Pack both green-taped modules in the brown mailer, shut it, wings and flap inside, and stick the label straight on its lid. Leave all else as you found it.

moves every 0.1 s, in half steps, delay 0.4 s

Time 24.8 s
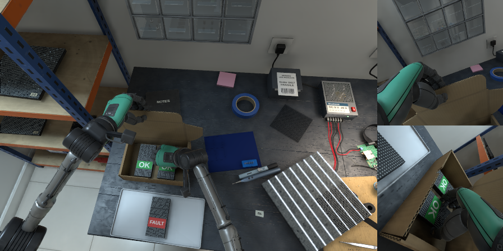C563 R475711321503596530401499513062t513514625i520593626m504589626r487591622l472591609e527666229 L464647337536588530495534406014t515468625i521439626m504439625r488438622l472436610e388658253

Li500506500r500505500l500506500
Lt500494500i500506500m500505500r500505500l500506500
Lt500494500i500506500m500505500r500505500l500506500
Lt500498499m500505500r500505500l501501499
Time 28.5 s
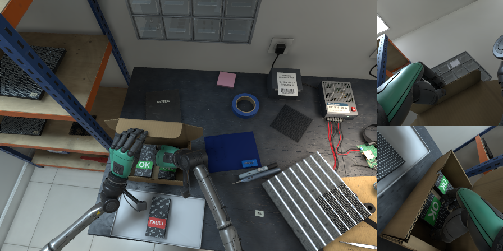C563 R475711321503595530401499513065t512509625i519593625m504586625r487587622l473584609e528666229 L462661323544507589489599498000t516457624i521445626m505446625r487448622l472448609e372680227

R499462497m500507500l500510499 L501482503466498499500
R501480498t500495500 L499484504466498499500
Ri500501500 L499486502471500498500m499509495e554532455
L499488502479500499500e531516479
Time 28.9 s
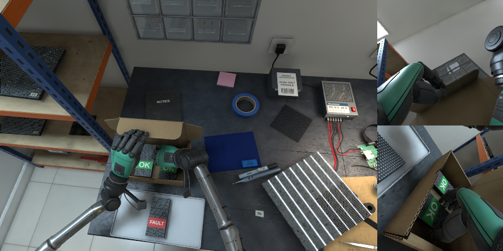C563 R476708320504596529401500513066t515507625i521590626m504585625r487587622l473584609e529665229 L462661324545511589488599494000t516458624i521446626m505447624r487449621l473449608e373682225

L499492502485500499500e513504494
L499498502i498524487m501508496e504500499
Le504500499
hold
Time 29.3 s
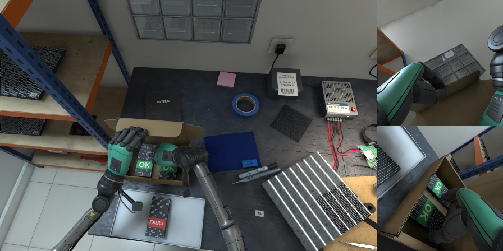C563 R476704320504596529401500513075t515502625i521592625m504592625r487592622l472594608e530664229 L462658324545529584488596474000t515458624i521446626m504447624r487449621l473449608e381687217

hold
R502478494i500498500m500498500r500499500l500498501 L501494504492498497500t502468483i498519491m501506497r502506497
R507454486t500506500i500492500m500492500r500493500l500493502 L501492504484498499500t500487495i499508497m500502499r501502499
R517426476497504501500t500510500i500488500m500488500r500489500l500489501 L500488506473500504500t500501500i500499500m500499500r500499500
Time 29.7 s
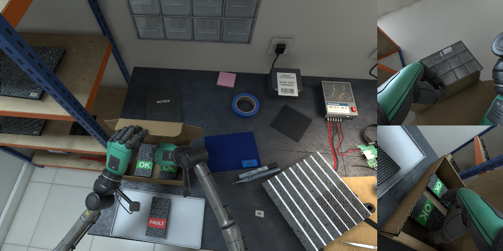C563 R476704320504596529401500513075t515501625i521592625m504592625r487592622l472594608e530664229 L462657324545532583488595470000t516458624i522446625m504447624r487449621l473449608e381687217

R526416469494512506500t500510500i500488500m500488500r500489500l500488501 L500488506468500506500t500501500r499499500l500499500
R542420470490524511500t500509500i500488500m500488500r500488500l500489500 L500486506466500505500t500501500i500498500m500498500r499498500l500497500
R556440473486532516500t500509500i500488500m500488500r500488500l500490500e551492469 L501488504468500506500t500501500i500498500m500498500r500498500
R565454476485538520500t500509500i500495500m500495500r500495500l500496500 L501488503473502504500t500505499i500495500m500495500r500495500l499494500
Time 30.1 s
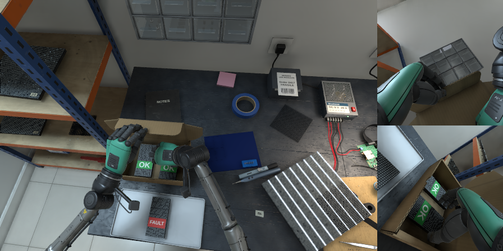C563 R477696317504596529401500514064t515506625i521585625m504585625r487586622l473586610e533663228 L462656324545540580488591461000t515460625i521446626m504446624r487448622l472449608e374682225

R565458478482540521500t500510500i500496500m500496500r500494500l500496500 L501490498482502502500t500511499i500489499m500489500r500489500l499491500
R560460480482538521500t501508498i500494499m500496499 L493482485491500501500t499514500i500484499m500485501r501489500l499487501
R556460485483538519500t500501500i500498500m500498500l500499500 L480472472496500501500i500488499m500489501r501490500l501489501
R550462496483538519500t500504499i500498500m500499500l500499500 L462462470490500499500i500496500m500496500r501493500l501490500e453472501
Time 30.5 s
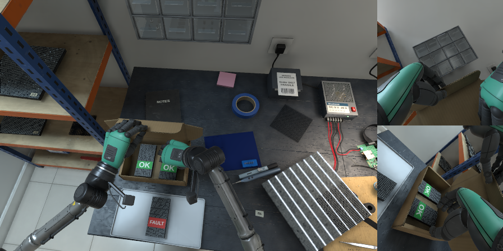C563 R487683311498598521406491534039t515517625i521571625m504571625r487573622l473574609e543662222 L462654325543558569484581443004t516462625i521442626m504443624r487445622l472445608e368672235

R545462505483540519500t501516497i500494499m501497499 L445462475482500498500t500502500i500502500r500496500e442458503
R537464517485538520500t500501500i500501500m500501500 L431468491470502496500m500501500l500497500e435444505
R532464524485538518500m500501500 L424476506460502495500e437438506
R528466531485538518500 L420480512456502493500e441434505
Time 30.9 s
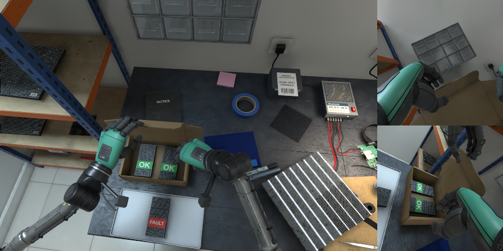C563 R498675307488599511421484560030t515523624i521568625m504569625r487570622l473573610e550661216 L458650321543562566484577438031t515475624i521428625m504430625r488432622l473431609e363669236

R524466534483540519500 L421482515454502493500e449436501
R524466536485540520500 L425490523454502493500
R524464534485540518500 L431498533454500493500
R524468534485538518500 L447516549454500493500
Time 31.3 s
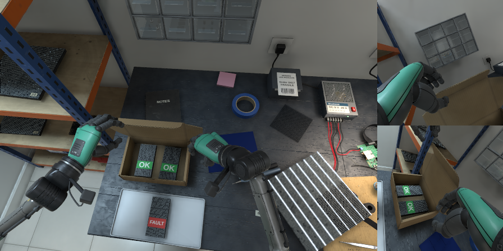C563 R505667311476597505443482580028t515525624i521569625m504569625r487570622l473572610e551659217 L444645320546575548486560421030t515475624i521431625m504431625r488430622l473428609e350657237

R524468536485538520500 L460530567454502493500
R523468538485538520500 L473544579456502493500
R519472538485538518500 L480548582460502495500
R501484547485538518500 L488540566468500495500
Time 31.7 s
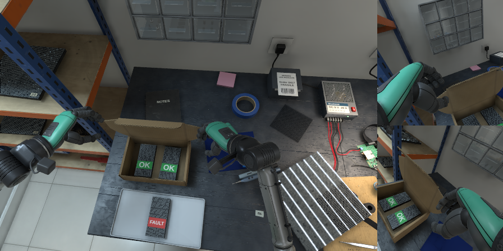C563 R509660318464593503470485594030t515524624i521569625m504569625r487570622l473572610e549656220 L430645326550584522488532406030t515475624i521431625m504431625r488430622l473428609e346648239

R484500554486536516500 L493530544478500497500
R475508548489528513500 L497516522490498499500
R474510538493520508500 L497506508
R485506520496510505500
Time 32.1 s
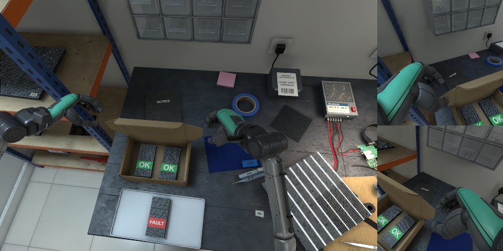C563 R512655327452587504497494600030t515524624i521569625m504569625r487570622l473572610e547653225 L426654341554584497487505401030t515475624i521431625m504431625r488430622l473428609e356645249

hold
hold
hold
hold
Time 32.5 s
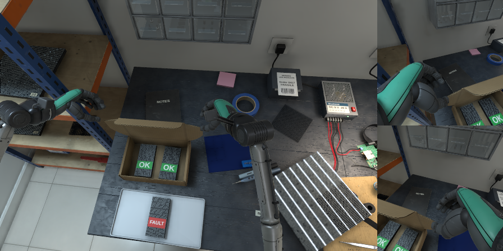C563 R508656335446584506512501599030t515524624i521569625m504569625r487570622l473572610e541652231 L425656343554584493487500401030t515475624i521431625m504431625r488430622l473428609e359645251

hold
hold
L499498497
L499498496
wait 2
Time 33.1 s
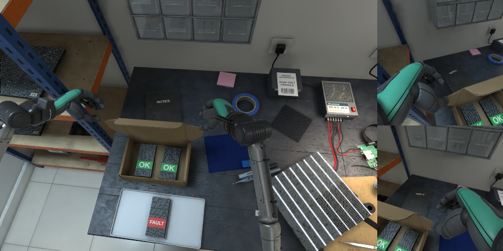C563 R508656335446584506512500599030t515524624i521569625m504569625r487570622l473572610e541652231 L425656343554584494488500401030t515475624i521431625m504431625r488430622l473428609e359645251

hold
R490512499503502499500 L508514496
R480524495504502499500 L515528493503500499500
R475534493 L520538490504500499500
R476532496504500501500 L520534492504498499500
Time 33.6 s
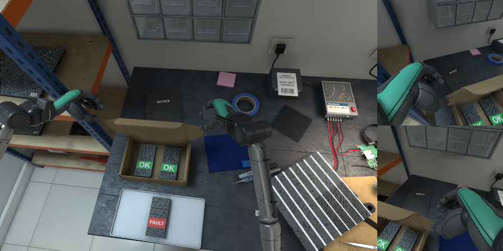C563 R508656335446584506512500599030t515524624i521569625m504569625r487570622l473572610e541652231 L425656343554584494488500401030t515475624i521431625m504431625r488430622l473428609e359645250

R479530499 L521532495
R481526500 L518528498
R485524501 L517524500
R487520502 L513520498
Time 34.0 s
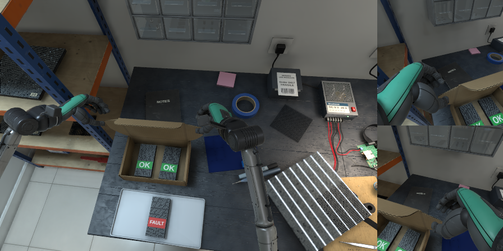C563 R503662334446584509513498599030t515524624i521569625m504569625r487570622l473572610e541656228 L429662341555584496488503401030t515475624i521431625m504431625r488430622l473428609e359648249

R491512501 L509512499
R496504501
hold
hold
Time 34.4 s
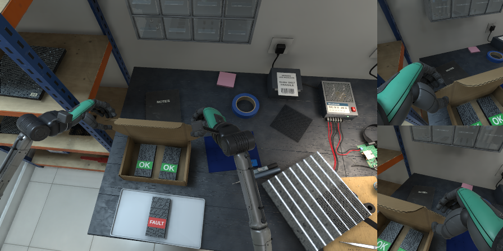C563 R500667335446584509513497599030t515524624i521569625m504569625r487570622l473572610e539659228 L432667341555584496488503401030t515475624i521431625m504431625r488430622l473428609e360651248

Rt500505500i500496500m500495500r500494500l500495500 Lt500495500i500503500m500505500r500505500l500505500
hold
Ri500496500r500494499l500495500 Lt500495500i500503500r500505500l500505500
Rt500504500i500496500m500495500r500494499l500494500 Lt500496500i500503500m500505500r500505500l500505500
Rt500504500i500496500m500495500r500494500l500494500 Lt500496500i500503500m500505500r500505500l500505500
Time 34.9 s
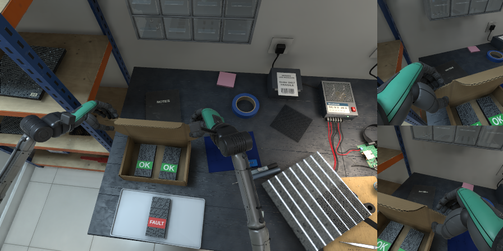C563 R500668335446584509513497599028t515525624i521568625m504569625r487569622l473571610e539659228 L433668341555584496488503401029t515475624i521431625m504431625r488431622l473429609e360651248

Ri500496500m500495500l500494500 Lt500496500i500503500m500505500r500505500l500505500
Rt500504500i500495500m500495500r500495500l500494500 Lt500496500i500503500m500505500r500505500l500505500
Rt500504500i500495500m500495500r500494500l500494500 Lt500496500i500503500m500505500r500505500l500505500
Rt500504500i500495500m500495500r500494500l500494500 Lt500496500i500503500m500505500r500505500l500505500
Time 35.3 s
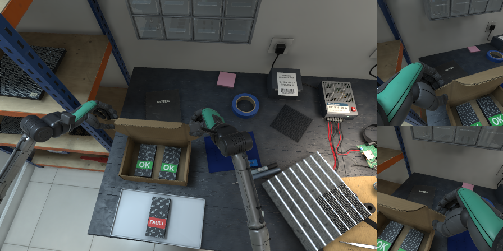C563 R500668335446584509513497599016t515531624i521563625m504562625r487560621l472563610e539659228 L433668341555584496488503401017t515469624i521435625m504438625r488438622l473436609e360651248

Rt500504500i500495500m500495500r500495500l500495500 Lt500496500i500503500m500505500r500505500l500506500
Rt500504500i500495500m500495500 Lt500495500i500504501m500505500r500505500l500505500
Rt500499500i500495500r501499499 Lt500495500m500501500
Rt500505498i500498499m500499499r501498499l500497499 Lt499500500i500505500r500501500
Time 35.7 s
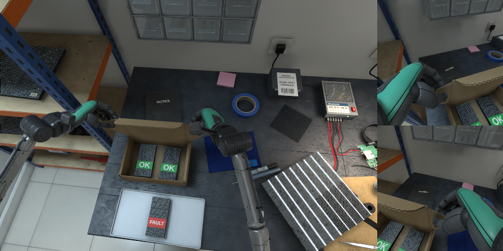C563 R500668335446584509513497599006t515535624i521557625m504556625r487554622l472556610e539659228 L432668341555584496488503401008t515464624i521439625m504444625r487444622l472442609e360651248

Rt501513495i500496497m500498498r501497499 Lt500500499i500507499
Rt502521492i499493496m501497497r500498499 Li500507499
Rt502521492i499492496m501495497r500497499 Lt500492498i499502499m501503499r500502499l500502500
Rt502519493 Lt501483495i499504497m501505498r500503499
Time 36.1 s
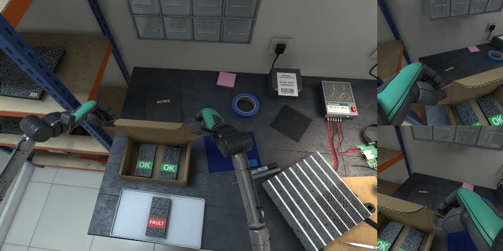C563 R500668335446584509513497599001t515536624i521552626m504552626r488552622l472553609e539659228 L432668341555584496488503401002t515462625i521443626m503446626r487447622l472447609e360651248

Ri500491497 Lt502476491i499508496m501506497r501503498
Ri500490496 Li499510496m500506497r501504498
Rt502517493r501496499 Li499511496m500507497
Lr500503499
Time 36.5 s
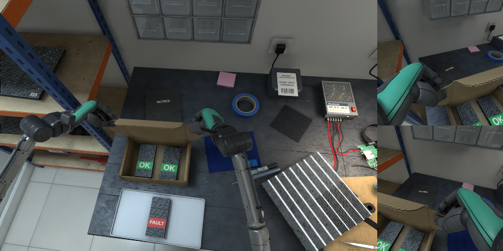C563 R500668335446584509513497599000t515540624i520553624m505552625r487552622l472551609e539659228 L433668341555584496488503401000t515460624i521446625m504447626r487448622l472449609e360651248

hold
hold
hold
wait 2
R499498497
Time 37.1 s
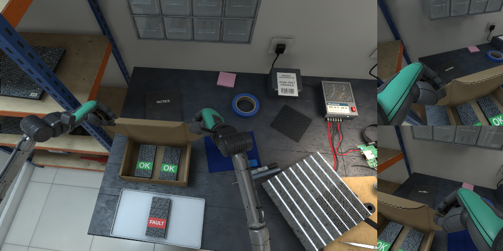C563 R500668335446584509513497599000t516539624i521552625m505552624r488551622l472551609e539659228 L433668341555584496488503401000t515459624i520446625m504447626r487448622l473449609e360651248

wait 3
R499498496497510501500 L499500496496492499500
R498498493494520504500 L501500492493482496500
R498500489491530508500 L500500487489470494500
R496500486490536511500 L501502484488464492500
R495500484487540513500i499491496r501495498 L502502482486460491500e490506492
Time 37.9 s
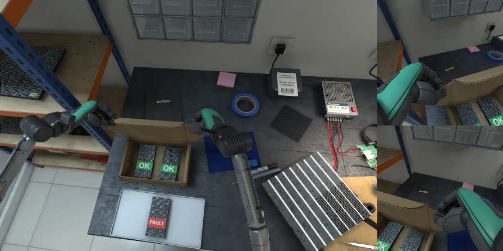C563 R500668334446583510515498599000t516539624i521552625m505552624r488551622l472551609e539659227 L432668341555583496490502401000t515459624i520446625m504447626r487448622l473449609e360651248

R493500483487542513500e498512493 L504504482484458490500t502480492m501507496r501504498e496506494
R493502483487544513500 L504504482484456490500e501506498
R493502485487544513500 L504504482484458490500
R491502484489544513500i500493497m500496498 L505506480485458488500
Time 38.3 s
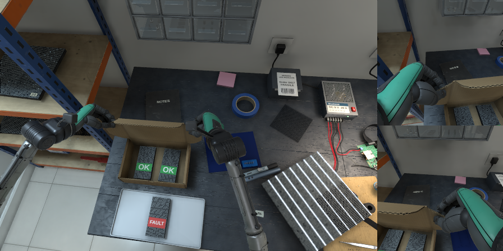C563 R499668332444581517537506593000t515539624i521552624m505552624r487551622l472551609e539662225 L432668338559581503513495401000t515459624i520446625m504447626r487447622l473449609e358653246

R491502484493544514500 L505506480489456488500
R489504482499544515500 L505508479496456486500
R489506482506544513500 L507510479503456486500t501478491i500508497r501502499
R488506481511544512500 L507510479505458485500
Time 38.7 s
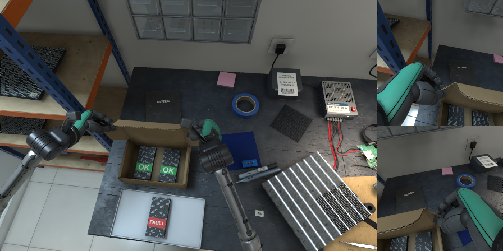C563 R498668329444578528562517577000t515538624i520551624m505552624r488551622l472551609e537665224 L433668335562577514540483410000t515460625i520447625m504447625r487448621l473449609e359654246

R487508483511544512500 L509512480505458485500
R487508483510544514500t502520492i499494498m500497499r500496498 L509514480505456485500
R487510483510544514500e472522490 L511514480505456485500i500506497r500502499
R486510485510544514500 L511514480505456485500
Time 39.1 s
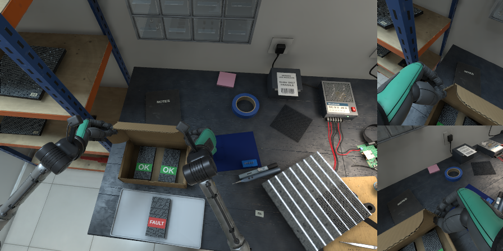C563 R496669326448572547580521556000t515538624i521551624m504552624r488551622l472551609e533670221 L434668332562571533563479426000t515461625i521448625m504447625r488448621l473449609e360659243

R486510485511542512500 L513516481507458486500e533524497
R485514482515538512500 L512518479512460485500
R486518478520532511500 L508524477516466484500t502476490i499504498r500502499
R493528472529518508500 L503532472528482486500
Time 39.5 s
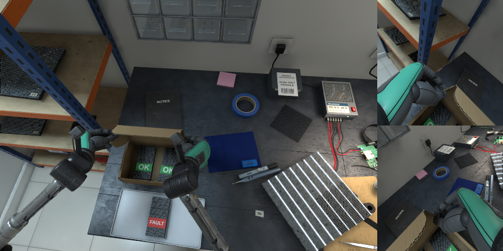C563 R494669323460563566592525532000t515537624i520551624m504552624r487551622l472551609e528675219 L435669328555563554581475446000t515462625i521449624m504447625r488446621l473449609e365665242

R495534466539504503500 L498540468537496490500
R498540463543496498500t504522491i500496498e543528413 L497544465541506491500e460538427
R497538465543492498500 L497542467541508493500e471544418
R497536472537492496500 L495540471537508496500t504476490i500503499e483542420
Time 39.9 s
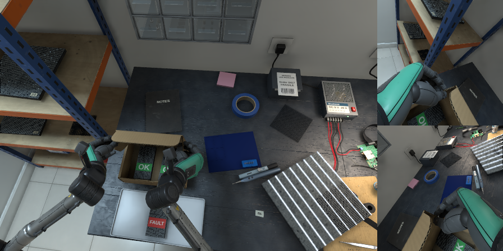C563 R492672319472551582595527516000t515536624i520550624m504552624r487552622l472551609e523680214 L436672324547550573588473461000t514462625i521449624m504446625r487445621l473449609e368670238

R500534477534492495500e514514435 L495538477534506499500e491534429
R500534481531494490500e494518437 L496536482533506503500e496528437
R500532483529496489500e482518441 L495536484532504507500e502524444
R501530485523498489500e482516454 L494532487525502507500e507520456
